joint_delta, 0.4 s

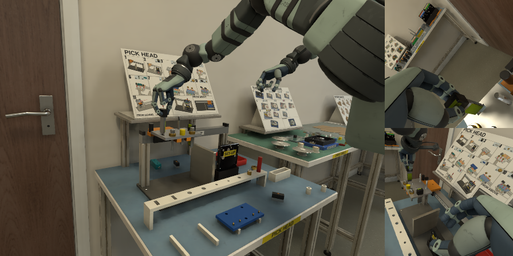R joints 155 34 8 107 -17 -35 -18, 482 -150 391, -28 50 -82, 87 50 0, 29, tips 12 18 105, 20 60 105, 5 61 105, -8 34 55. L joints 129 -18 -2 73 44 -55 65, 574 239 305, -1 0 -100, 0 -100 0, 11, tips 12 -27 104, 19 -51 105, 5 -51 106, -9 -36 47. Torso joints 778. Base. Camera -27 565 401, 79 -58 -21, -58 -81 5

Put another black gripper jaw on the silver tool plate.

R500500500500500500500501t500500499m500500500r500500500 L498501502504497510500489t502486495i499507498m500506498r500500500 B500500500
